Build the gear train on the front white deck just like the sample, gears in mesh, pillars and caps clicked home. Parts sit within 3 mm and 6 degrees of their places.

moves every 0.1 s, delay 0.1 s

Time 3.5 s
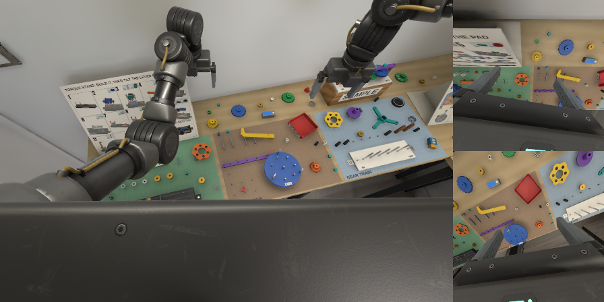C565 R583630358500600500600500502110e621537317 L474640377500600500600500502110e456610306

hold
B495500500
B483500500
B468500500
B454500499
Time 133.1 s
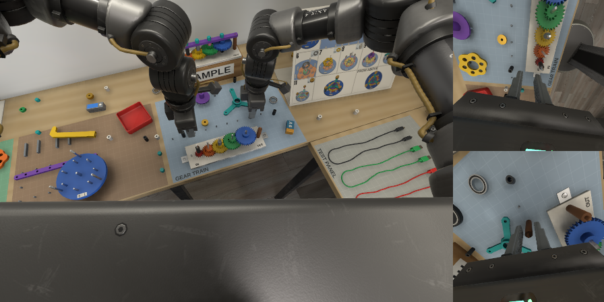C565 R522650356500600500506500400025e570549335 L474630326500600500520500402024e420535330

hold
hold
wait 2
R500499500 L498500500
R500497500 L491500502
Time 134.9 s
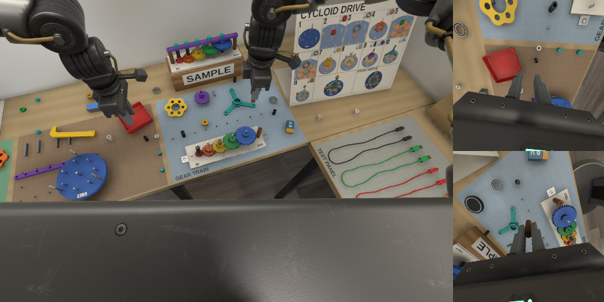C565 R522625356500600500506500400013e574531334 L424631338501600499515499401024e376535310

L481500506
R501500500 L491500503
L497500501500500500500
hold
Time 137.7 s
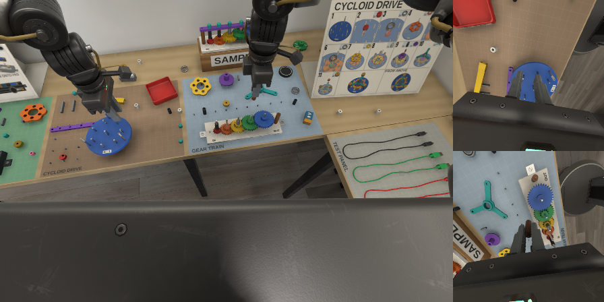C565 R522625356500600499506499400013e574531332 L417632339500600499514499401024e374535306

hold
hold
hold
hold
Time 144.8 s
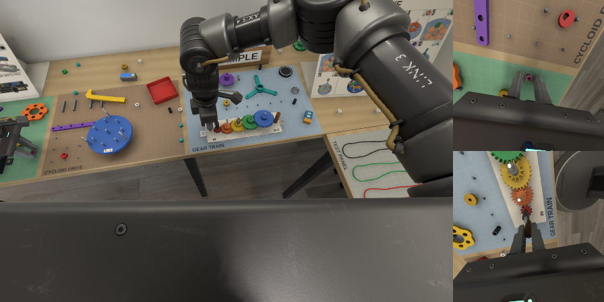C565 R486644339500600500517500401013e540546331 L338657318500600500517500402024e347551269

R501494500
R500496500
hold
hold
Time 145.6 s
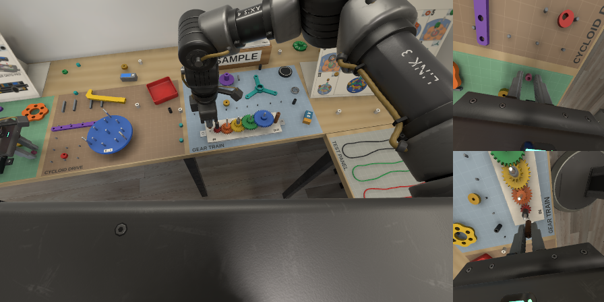C565 R486642339500600500517500401013e541545331 L338657319500600500517500402024e347551269

R500510500
R501509500 L500500500
R501507500
R500505500
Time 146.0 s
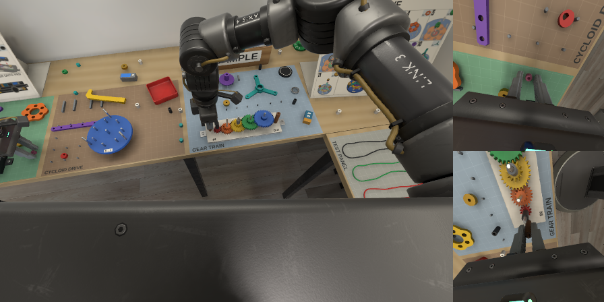C565 R487645339500600500517500401013e540547331 L338657319500600500517500402024e347551269

R500504500
R500504500
R500505500
R500508500
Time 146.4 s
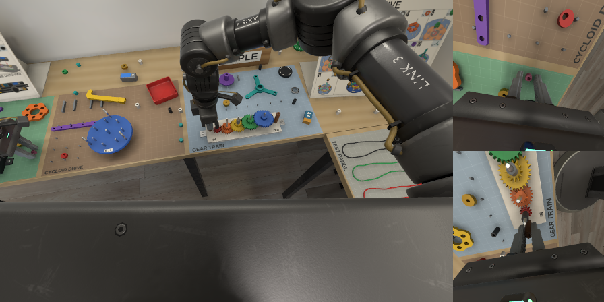C565 R486646340500600500517500401013e540548332 L338657319500600500517500402024e347551270

R500510500
R500513500
R500515500
R500517500
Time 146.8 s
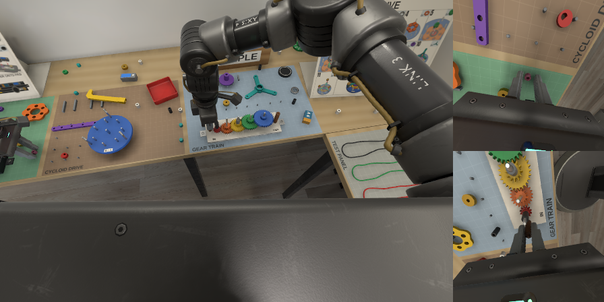C565 R486646340500600500517500401013e540548332 L338657319500600500517501402024e347551270

R500518500
R500519500
R500518500
R499502503
hold
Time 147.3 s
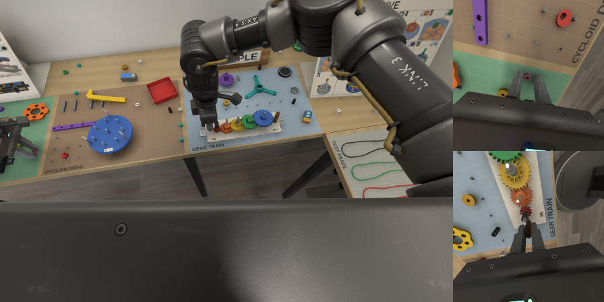C565 R486646340500600500517500401013e539548332 L338657319500600500517501402024e347551270

R499502503500500500500
hold
hold
hold
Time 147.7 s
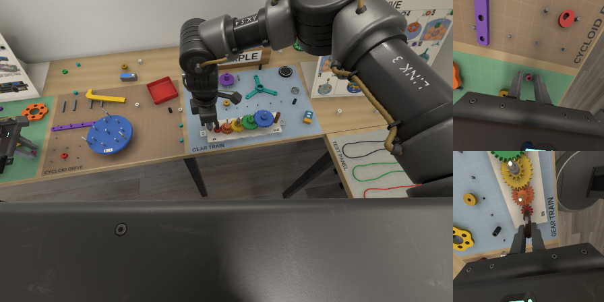C565 R486645340500600500517500401013e540548331 L338656319500600500517500401024e347551269

R501501500
R501496499
R501491498
R501488497
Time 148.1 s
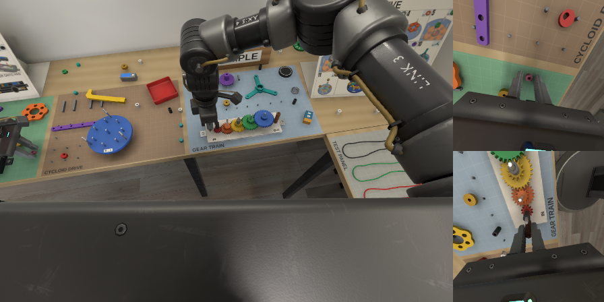C565 R486644340500600500517500401013e540547331 L338657319500600500517500402024e347551269

R501490497
R501494499
R501496500 L500501500
hold
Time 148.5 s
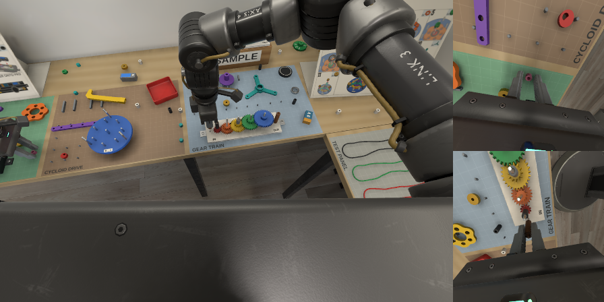C565 R487641339500600500517500401013e541545332 L338657319500600500517500402024e347551269

hold
hold
R499502500
R498505500501500500500
R498508500
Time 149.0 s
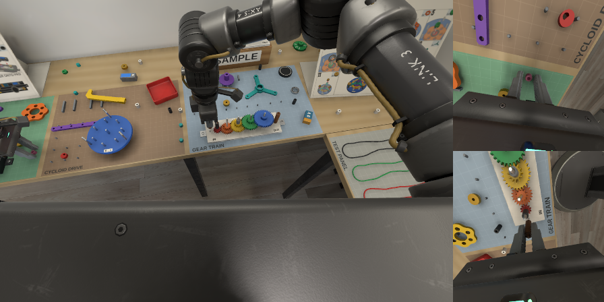C565 R486642339500600500517500401013e540545331 L338657319500600500517500402024e347551269

R499508500
R500506500
R501504500
R501503500
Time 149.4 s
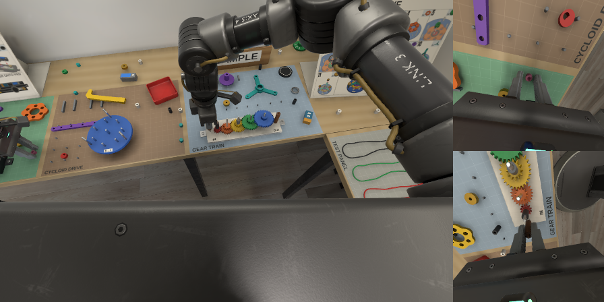C565 R486644339500600501517501401013e540547331 L338657319500600500517500402024e347551269

R500503500
R500504500
R500504499
R500503499
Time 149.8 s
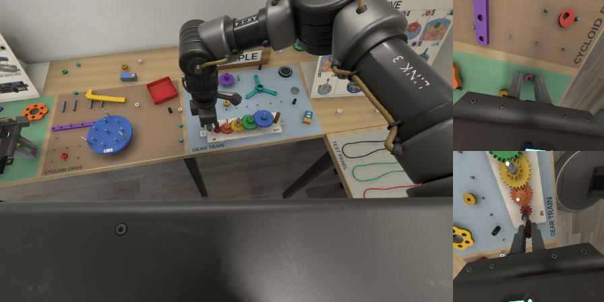C565 R486645339500600501517501401013e540548331 L338657319500600500517500402024e347551269

R500502500
hold
hold
hold
R500503500499500500500
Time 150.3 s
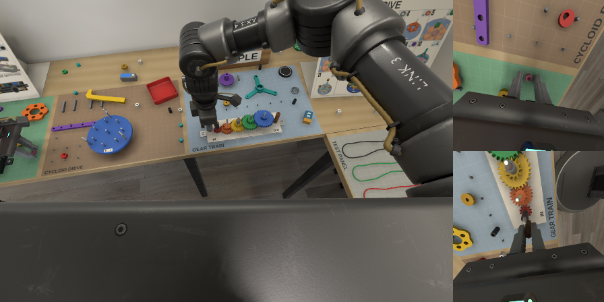C565 R486646339500600501517501401013e540548331 L338657319500600500517500402024e347551269

R500507500
R500509500
R500508500
R500507500
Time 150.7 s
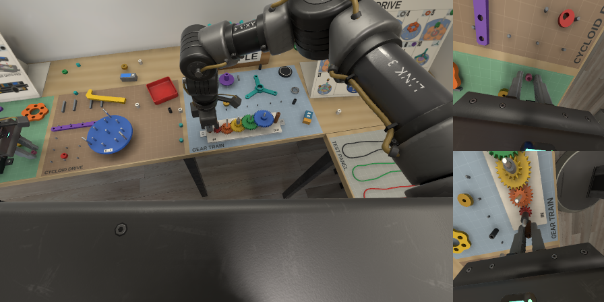C565 R486648340500600500517500401013e539550331 L338657319500600500517500402024e347551269

R500508500
hold
R500507500
R500504500
R500500500
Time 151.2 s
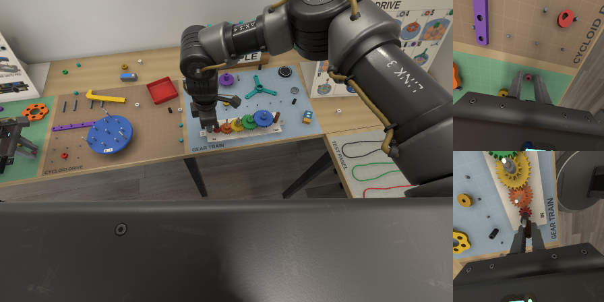C565 R486648340500600500517500401013e539550331 L338657319500600500517500402024e347551270

R500498500 L500500501
R500495500
hold
hold
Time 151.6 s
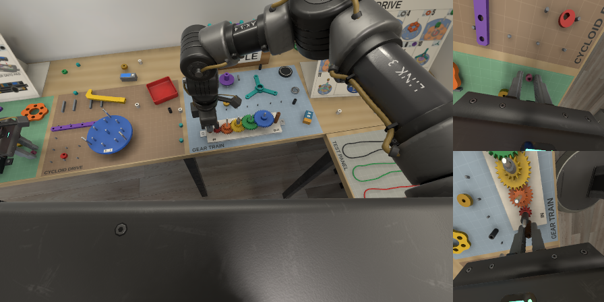C565 R486648339500600500517500401013e540550331 L338657318500600500517500402024e347551269

hold
L501499498
L502498498
hold
hold
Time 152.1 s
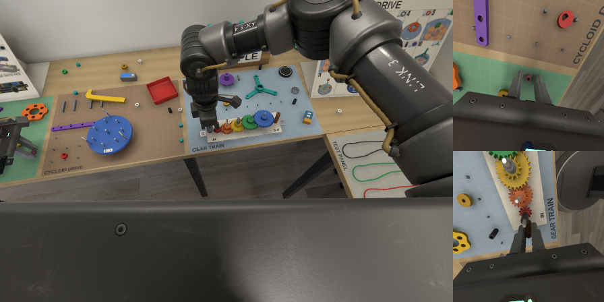C565 R486648339500600500517500401013e539550331 L339656318500600500517500402024e347551268

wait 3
L500499498
hold
L500499498
hold
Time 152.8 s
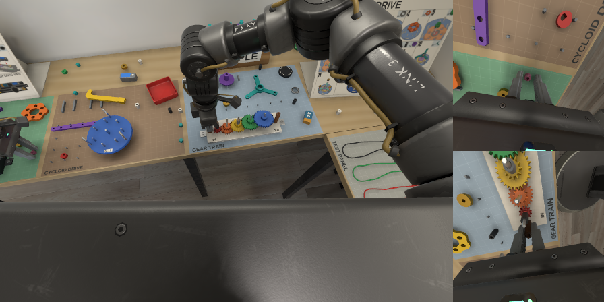C565 R486648339500600500517500401013e539550331 L339656318500600500517500402024e347551268

hold
R500495500500500500512 L501500499500500500476
hold
hold
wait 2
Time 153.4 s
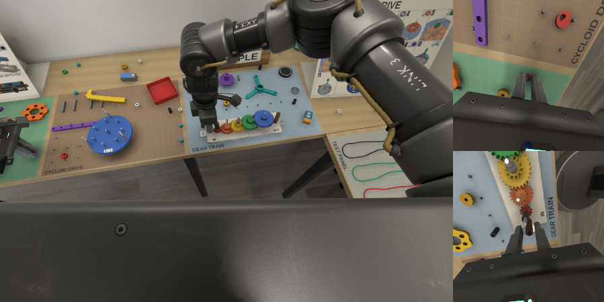C565 R486647340499600500517500401025e540549331 L339656318500600500517500402012e347551268

hold
R501496499 L500495500
R501487499 L500486500
R502474499 L501470500
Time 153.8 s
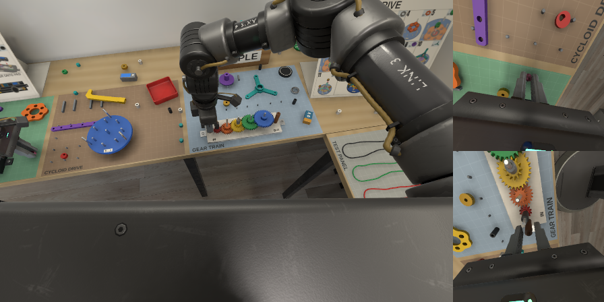C565 R486646339500600500517500401025e540549331 L339655318500600500517500402011e347551268

R505461499 L503453500
R518461497 L514444502
R537472495500499500500 L532444504
R553487493 L551456507
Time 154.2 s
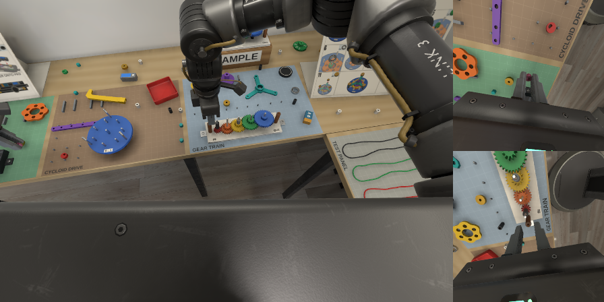C565 R492632339500600500517500402025e548538333 L344636319500600501517501402011e345545262

R560495493500498500500 L566473510e505486515
R561498493500498500500 L574487512
R560500492499497499500 L576494512
R559499491499497499500 L575496511
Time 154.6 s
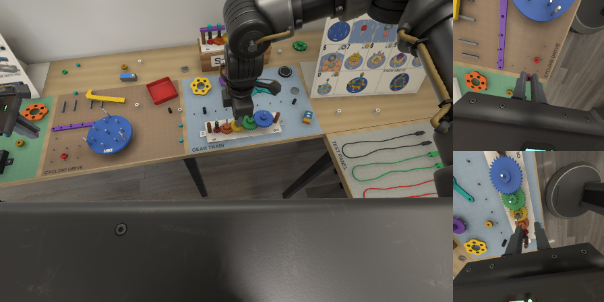C565 R511631336499600501520501402025e564536334 L365629322499600501517501402011e346542266

R559499491 L576497511
R560498491500498500500 L577497510e528486551
R561499492500498500500 L578496511e535482555
R560499492500497500500 L577495511e541483556
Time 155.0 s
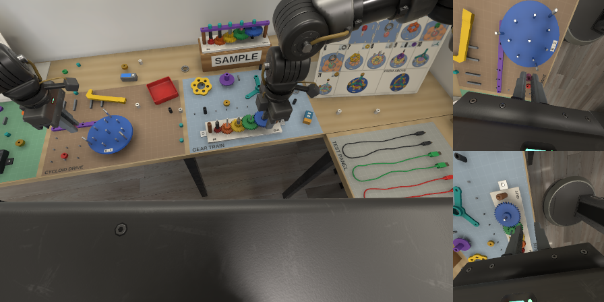C565 R534631333500600500523500403025e586535332 L393628327499600500517500402011e354539283

R560499492 L577496511e545490555
R558499492499498499500 L576498510e550494553
R557499492500498499500e552496472 L575499510e555496551
R552499492500498500500e548497471 L576499510
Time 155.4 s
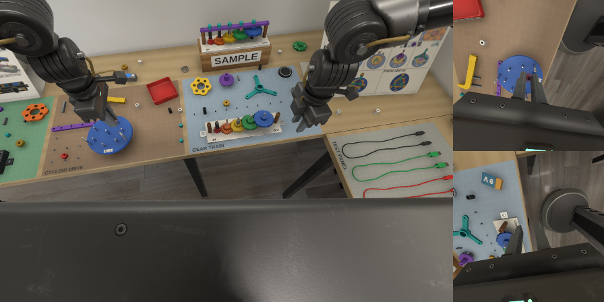C565 R556630330500600500526500403025e608534325 L422626331499600500517500402011e370534304

R545499493500498500500e541498473 L576500510
R534499495e529500479 L575501510
R524499497e520500485 L575502510
R514499498e511500491 L575503510e574494527
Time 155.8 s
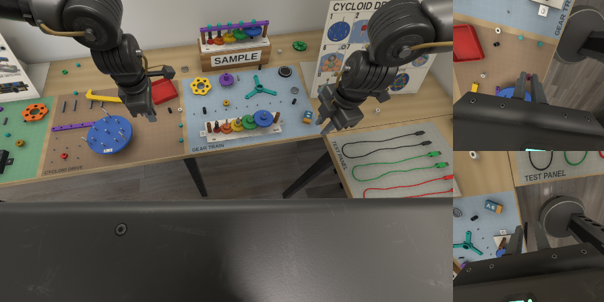C565 R573630328500600500528500404025e625533314 L453627336500600500517500402011e399533324

L574504509e575494521
L575504510e574499516
L575504509e573505510
L575504510
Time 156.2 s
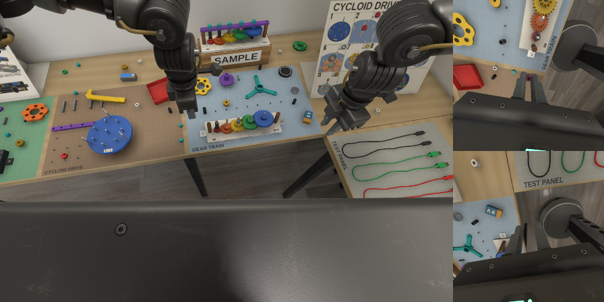C565 R575630328500600500528500404025e626534312 L478628339499600499517500402011e421532330

L574504510
L571503509
L565504508
L554506507
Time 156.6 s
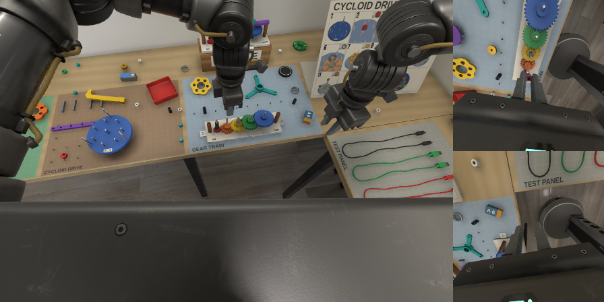C565 R574630328500600500528500404025e626533312 L506629343500600499517499402011e448535331

L541510506
L525514504
L512514502
L503511501
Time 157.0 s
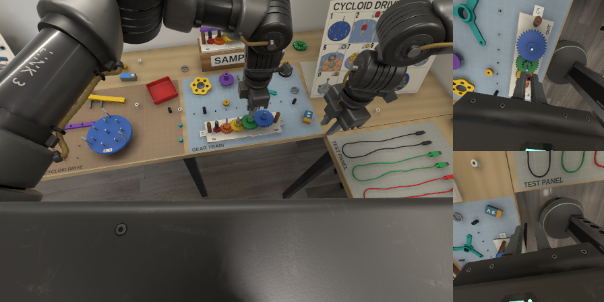C565 R574630328500600500528500404025e626533312 L520634345500600500517500402011e467541327

L500507500
L500503500
L500501500
hold
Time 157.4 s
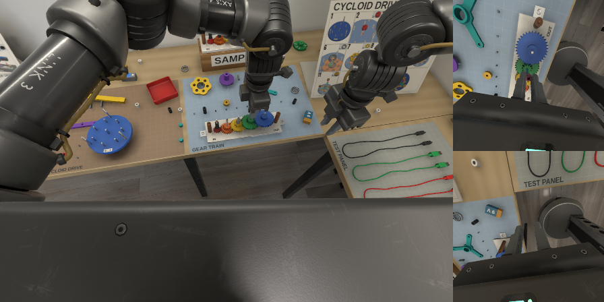C565 R574630328500600500528500404025e626533312 L521636345500600500517500402011e468542327

hold
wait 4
L500500501
hold
hold
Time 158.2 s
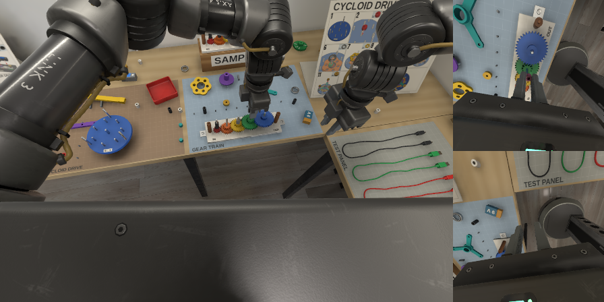C565 R574630328500600500528500404025e626533312 L521636345500600500517500402011e468542327

hold
L500500501
L500501502
L499501502
L499502501
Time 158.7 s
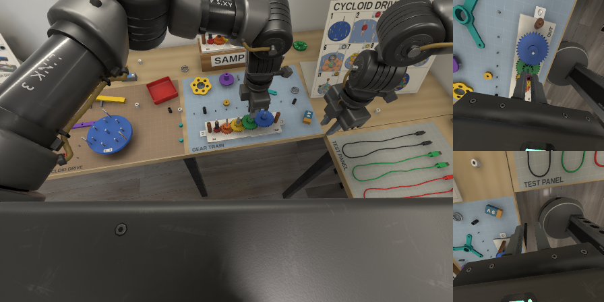C565 R574630328500600500528500404025e626533312 L521636346500600500517500402011e468543327

L499502500
L500503500
L500504500
L500505500
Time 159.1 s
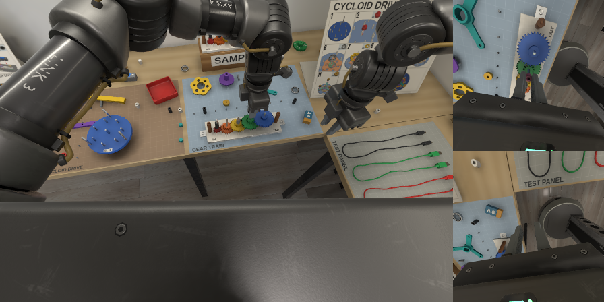C565 R574630328500600500528500404025e626533312 L521637346500600500517500402011e468543327

L500508500
L500510500
L500512500
L500512500
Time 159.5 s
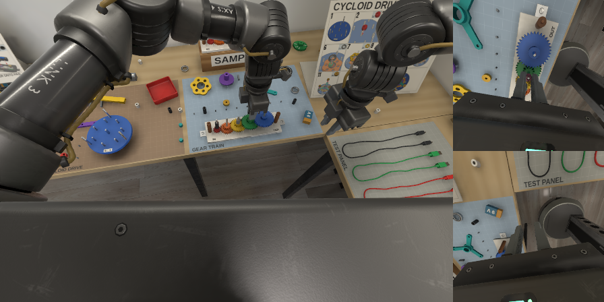C565 R574630328500600500528500404025e626533312 L521640346500600500517500401011e468545327

L500510500
L500507500
hold
L500501500
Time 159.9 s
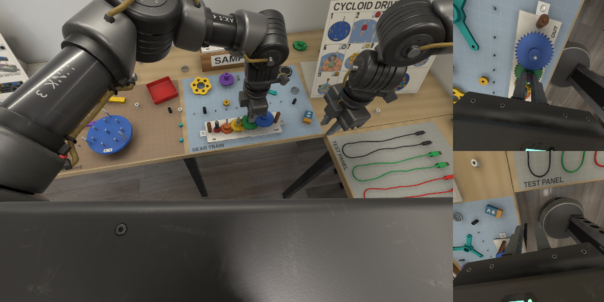C565 R574630328500600500528500404025e626533312 L521644346500600500517500402011e469548326

hold
hold
L500501500500500500515
hold
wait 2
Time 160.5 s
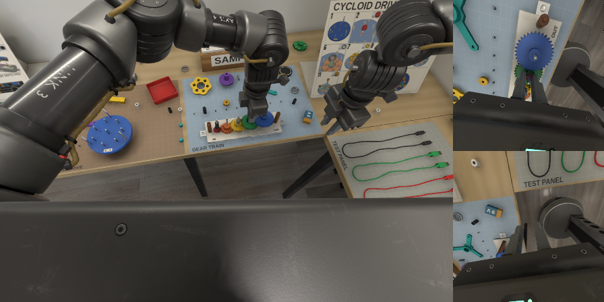C565 R574630328500600500528500404025e626533313 L521644346500600500517500402020e469548327

hold
hold
L499495500
L499486500
R496500502500501500500 L493474500
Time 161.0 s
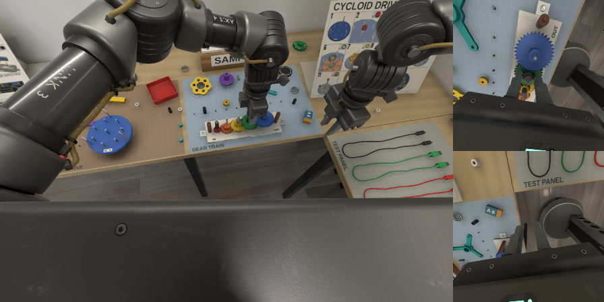C565 R574630328500600500528500404025e626533312 L521643346500600500517500401026e469548327

R488500504500502500500 L481464500
R475500509500510499500 L461465501
R461500514500522498500 L441476502e439478513
R452501517500535497500 L427488503e429484511
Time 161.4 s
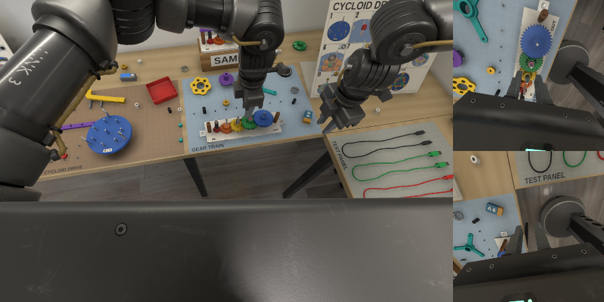C565 R570630330500600500524500403025e622533316 L514632346500600501517501402026e460540329

R450501517500546497500 L422492503e427486506
R452501516500552496500 L422493502
R454500515499555496500e447499522 L423492501
R454501514498555497500e447495518 L424492501
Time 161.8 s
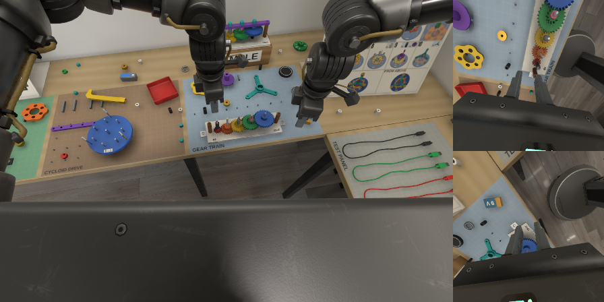C565 R553630335504600499471500404025e604534326 L487628347500600500517500402026e434534331

R454500516498556497500e452498514 L423493501
R452500516497556497500e456506512 L422493502
R453501515497555498500e458506509 L422495502
R452501515497555499500e461507507 L423496502
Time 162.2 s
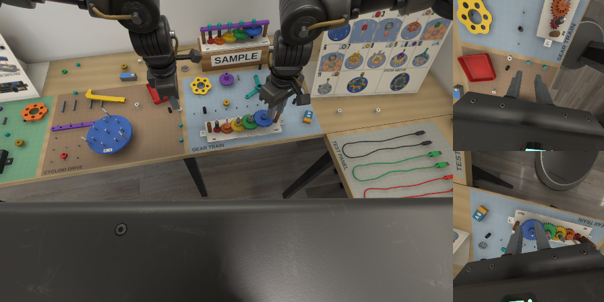C565 R534630342505599490411500455025e581535333 L455625347500600500517500402026e401530324

R453501515497555500500e467511505 L424499501
R452501515496555501500 L424502500
R452501516496555501500 L424504500
R451501516496555502500 L424506500
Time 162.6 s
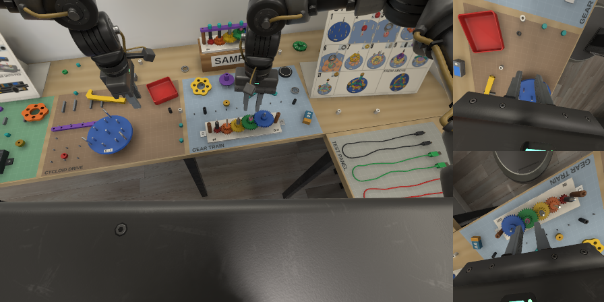C565 R518631347497599485401500516025e571538335 L429625347500600500517500401026e384530315

R450501517497555502500 L423508500e461504467
R451501518498556503500 L423511499e465506468
R453501518498555503500 L425513500e471506471
R455506518499555504500 L432522499500499500500e477514477
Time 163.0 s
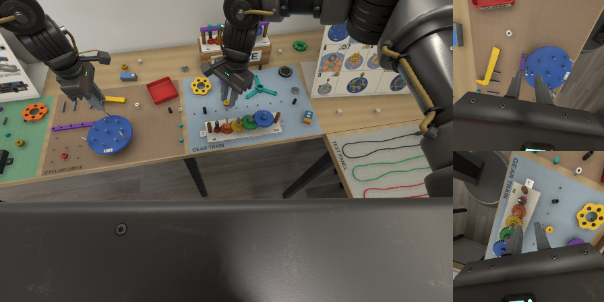C565 R497632354483598488444500583025e559548335 L397629347500600500517500401026e366533300

R459515517499552504500 L444535500e484526485
R466523515500543504500 L461544499e490532493
R477530510500527503500 L479546500
R487528506501513501500 L493537500
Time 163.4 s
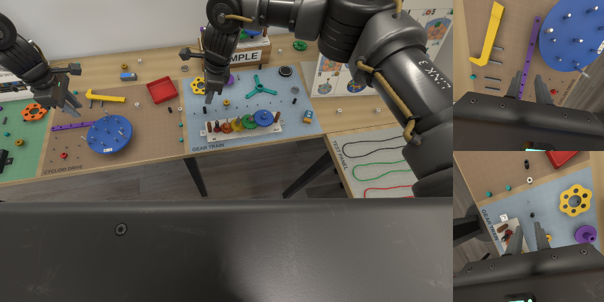C565 R483636359476597499498501600025e553555334 L379639347501600500518499402026e362540296

R496523502 L500526500
R499512501 L502513501
R501507499 L502506500
L501503500
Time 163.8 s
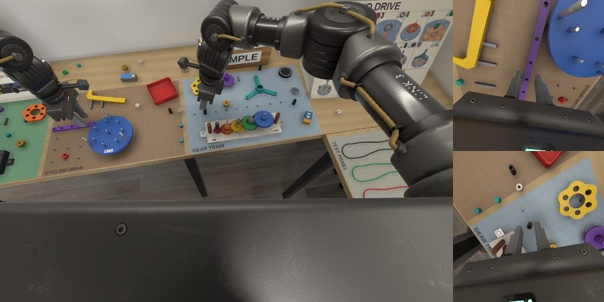C565 R480645361475597502509500600025e549562332 L376651347500600500518500402026e363548297

hold
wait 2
R500500500
hold
R500505500
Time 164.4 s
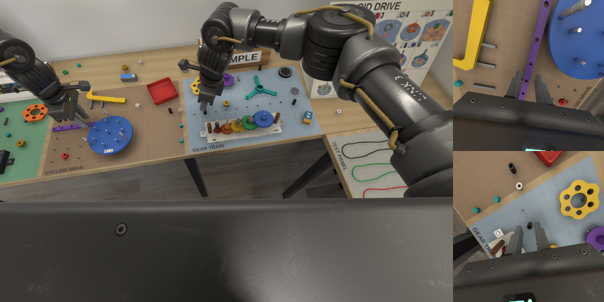C565 R480646361475597502509500600025e549563332 L377652347500600500518500402026e363548297

R500513501
R499519501500499501500
R499518501
R500514500
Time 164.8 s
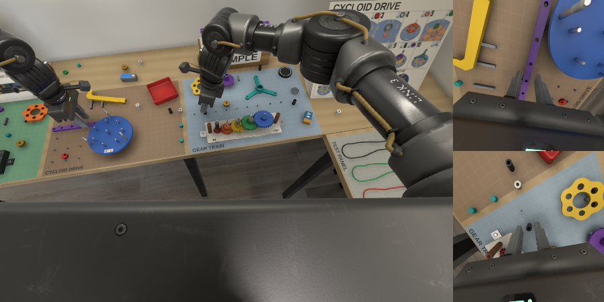C565 R480650361474597502509500600025e548565331 L377652347500600500518500402026e363548297

R500508500
R500504500
hold
hold
